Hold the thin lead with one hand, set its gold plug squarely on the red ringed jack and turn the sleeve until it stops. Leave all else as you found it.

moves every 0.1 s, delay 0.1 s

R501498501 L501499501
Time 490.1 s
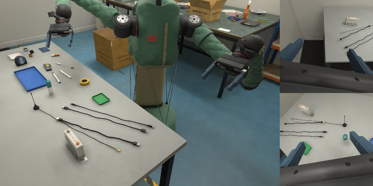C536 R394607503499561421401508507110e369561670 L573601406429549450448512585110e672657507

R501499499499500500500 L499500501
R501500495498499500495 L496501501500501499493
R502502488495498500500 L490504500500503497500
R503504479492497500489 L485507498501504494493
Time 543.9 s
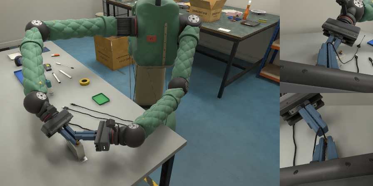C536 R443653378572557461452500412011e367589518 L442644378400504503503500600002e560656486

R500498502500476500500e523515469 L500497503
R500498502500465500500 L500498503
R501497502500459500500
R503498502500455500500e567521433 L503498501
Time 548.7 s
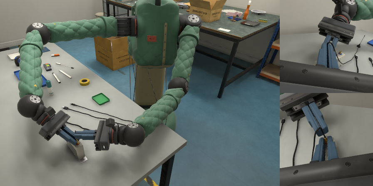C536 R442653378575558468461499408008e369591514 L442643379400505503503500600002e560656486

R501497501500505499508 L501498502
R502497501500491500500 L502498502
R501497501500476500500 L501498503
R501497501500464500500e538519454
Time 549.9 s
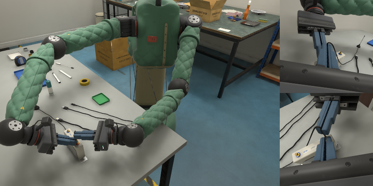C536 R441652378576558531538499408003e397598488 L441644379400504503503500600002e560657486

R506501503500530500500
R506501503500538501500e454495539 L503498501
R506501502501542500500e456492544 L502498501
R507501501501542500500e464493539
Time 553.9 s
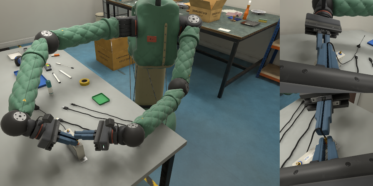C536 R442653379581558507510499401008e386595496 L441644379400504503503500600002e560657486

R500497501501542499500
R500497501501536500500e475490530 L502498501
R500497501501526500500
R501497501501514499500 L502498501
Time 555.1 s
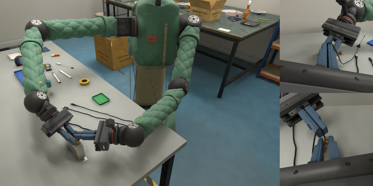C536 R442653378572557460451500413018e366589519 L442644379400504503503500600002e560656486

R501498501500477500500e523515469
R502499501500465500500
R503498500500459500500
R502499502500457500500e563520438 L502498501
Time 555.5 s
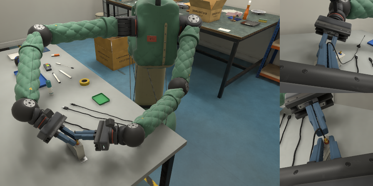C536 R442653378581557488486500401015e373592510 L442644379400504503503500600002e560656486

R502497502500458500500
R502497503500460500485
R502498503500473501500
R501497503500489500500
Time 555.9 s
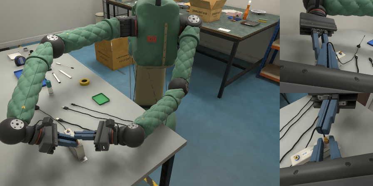C536 R442653378575557533540500408015e395598489 L442644378400504503503500600002e560656486

R499497503500503500500 L500497503
R500497502500510500500 L501498502
R501497501500514501500
R502497501500516501500e486500511 L503498501
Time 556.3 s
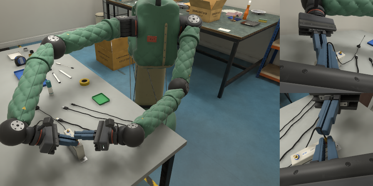C536 R442653379577557529536499407007e396598488 L442644379400504503503500600002e560657486

R501497502500516501500 L502498502
R501497502500514500500
R501497501501509500500
hold
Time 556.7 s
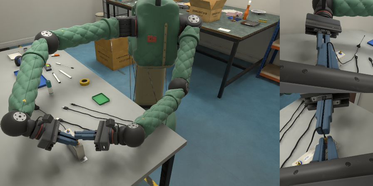C536 R442653379581557512516499401007e386596496 L442644379400504503503500600002e561657486

R502497501
L502497502
hold
R501497501500502500500 L502498501
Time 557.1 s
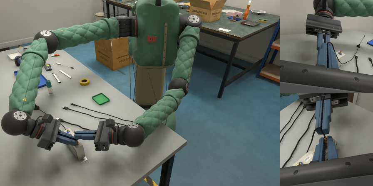C536 R442653379581558512514500401007e385595497 L442644379400504503503500600002e560656486

R501497501500508500500
R501497501500514500500 L501497502
R500497501500519500500
R500497501500520500500e484498517 L501498502
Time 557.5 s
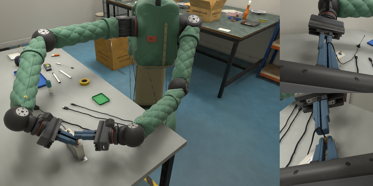C536 R442653379582557500500500400007e380595502 L442643379400504503503500600002e560656486

R500497501500519500500
R501497501500515500500
R501497501 L502497501
R501497501500503500500
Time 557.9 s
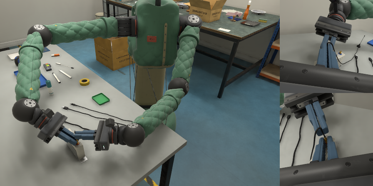C536 R442653379580557480476499403007e372593511 L442644379400505503503500600002e560656486

hold
hold
hold
hold
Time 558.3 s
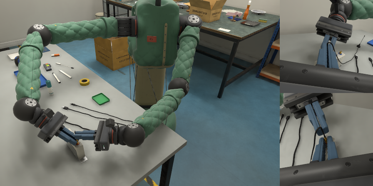C536 R442653379579557480476500403007e371592512 L442643379400505503503500600002e560656486

R501497501500506500500
R501497501500512500500
R501497501500518500500
R500497501500520500500 L501498501
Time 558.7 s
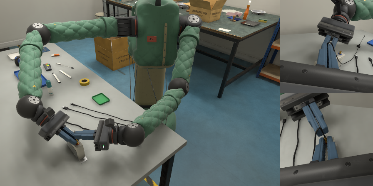C536 R442653379577557471465500406007e369592514 L442643379400505503503500600002e560656486

R501497501500520500500e495491508
R501497501500516499500
R501497501500509499500 L502498502
L502498502
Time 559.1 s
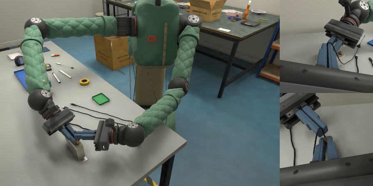C536 R442653379567557452442500418007e366587520 L442643379400505503503500600002e560656486

hold
hold
hold
R501498502
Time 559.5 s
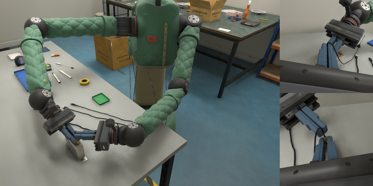C536 R442653379567557452442500419007e365586521 L442644379400504503503500600002e560656486

hold
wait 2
R501497501500498501510
R501497501501494501508
R501497501500486500500
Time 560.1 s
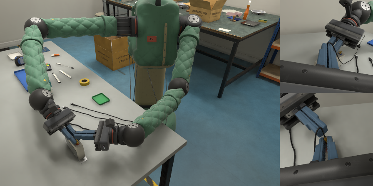C536 R442653379567557452442500418007e365586521 L442644379400504503503500600002e560656486

R501498501500477500500
R501499501500467500500e530521460
R502498501500460500500
R503497502500457500500
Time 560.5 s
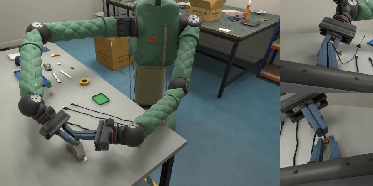C536 R442653378579557480476500403015e374593509 L442644379400505503503500600002e560656486

R502498502500457500500 L502498502
R502497502500463500500
R502497503500471500485 L502497502499501500500
R501497503500484501500
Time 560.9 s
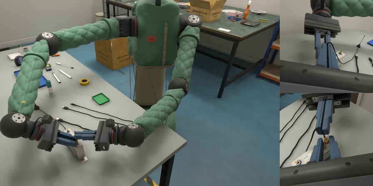C536 R442653378579557521526499403015e390598493 L442644378400504503503500600002e560656486

R500498503501495501500 L501497502
R499498502500506501500e505502497
R501498502500512501500
R500498502500517501500
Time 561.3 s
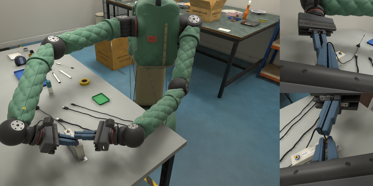C536 R442653379577557530536500407008e395598489 L442644379400504504504501600002e560656486

R500498502501520501500
R500498502501519500500
R501498502501516500500
R501498502501509501500
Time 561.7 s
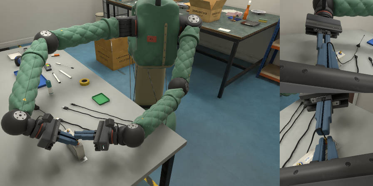C536 R442653379582557509512499401007e383596499 L442644379400505504504501600002e560656486

L502498501
hold
R502498501 L502497502500499500500
hold
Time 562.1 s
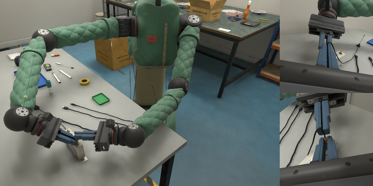C536 R442653379582557503504500400007e380595501 L442644378400504504504500600002e560655486

R501498502
hold
R501498502500503500500 L502498502
R501498502500508500500
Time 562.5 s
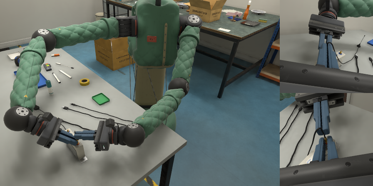C536 R442653379582557503504500400007e380595502 L442644378400505503503500600002e561656486

R501498502500514500500
R500498502500519500500e487499512 L501497502
R500498502501520500500
R500499502501518500500 L501498501
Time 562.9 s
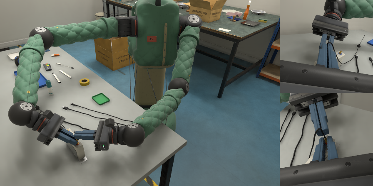C536 R442653379581557487485499401007e374594508 L442644379400505503503500600002e560656486

R501499502501514500500
L502498501
hold
hold
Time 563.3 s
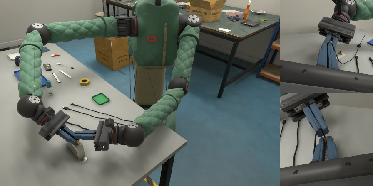C536 R442653378577557472466500406007e369592515 L442644379400505503503500600002e560656486

R501498501500501501500
hold
hold
hold
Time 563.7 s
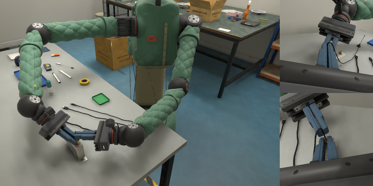C536 R442653378577557472466500406007e369592515 L442644379400504503503500600002e560656486

R501499501500506500500
R501499501500513500500
R501499501500519500500 L501497502
R500499502501521500500e496487508
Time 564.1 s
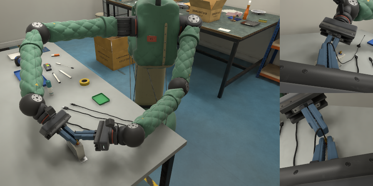C536 R442653378575557465458500409007e367591517 L442644379400505503503500600002e560656486

R500499502501519500500
R501500501501516501500e501489502
R501499501501510501500
hold
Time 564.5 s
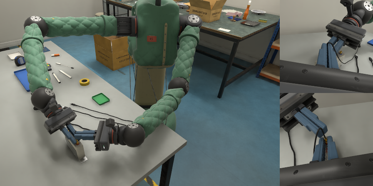C536 R442653378562557446434499425008e365583522 L442643379400505503503500600002e560656486

R501499501500501500500 L502498501
L502497502500500501500
L502497502
hold
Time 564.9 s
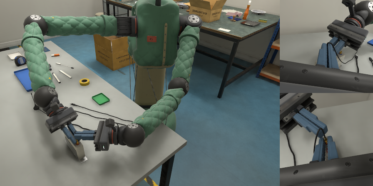C536 R442653378561557445433500425008e365583522 L442643378400504503503500600002e560656486

hold
R501498502500500500500
hold
hold
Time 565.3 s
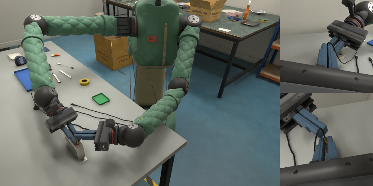C536 R442653378561557445433500425008e365583522 L442644379400504503503500600002e560656486

hold
R501498502500500500514 L502498502500500500520
hold
hold
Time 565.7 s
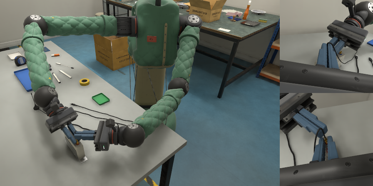C536 R442653378561557445433499425008e365583523 L442644379400504503503500600002e560656486

hold
L501497501
hold
L502497502
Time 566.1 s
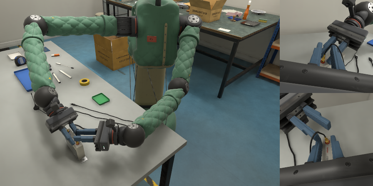C536 R443653379561557445433500425022e365583523 L442644378400504503503500600022e560656486

R499496502 L505498502
R496495504500501500503 L508497502500500500507
R492491506 L513496502500499499500
R489487508500500501506 L519494502500499498511
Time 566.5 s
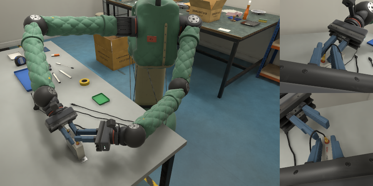C536 R442653379561557445433500426022e364583523 L443644378400504503503500600023e561657486

R485482510e493510508 L525490503500497496500
R482479512500500500506e491512510 L529485503500496493505
R477476513e491509511 L531482504501494490500
R476473511500500500505e493504510 L530480504501493489503
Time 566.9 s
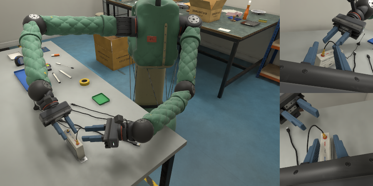C536 R435647382561557445433500426034e360584530 L452641379401510499499500600038e572661485

R476474509 L528481504501492488500
R478477508500500500504 L526481504501493487500
R482480507 L522483504501494489500
R486484507 L518486503501495491503
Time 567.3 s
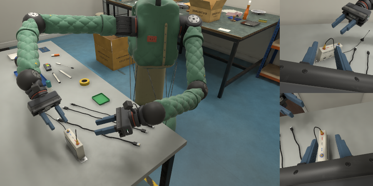C536 R426637386561557445433500426043e356584537 L463634380404527489489500599041e588658482

R491488505 L512490503501496494500
R495491503 L508493502500498496500
R499495502
hold
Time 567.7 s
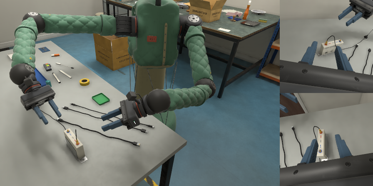C536 R421633388561557445433500426043e354585540 L468630380408537484483500598044e596653480

hold
hold
hold
hold
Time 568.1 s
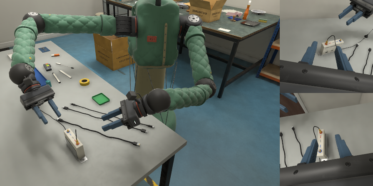C536 R421633388561557445433500426043e354585541 L468630380409537484483500599044e596653480

hold
hold
hold
hold
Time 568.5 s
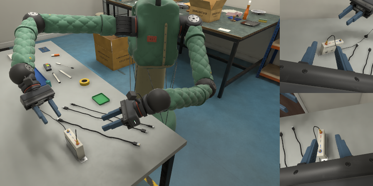C536 R421633388561557445433500426043e354585541 L468630380408537484483500599044e596653480

hold
hold
hold
hold
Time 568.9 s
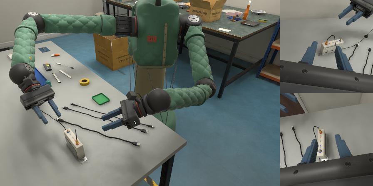C536 R421633388561557445433500426043e354585541 L468630380408537484483500599044e596653480

hold
hold
hold
hold
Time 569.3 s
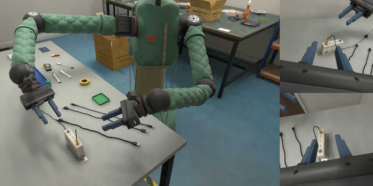C536 R421633388561557445433500426043e354585541 L468630380408537484483500599044e596653480

done
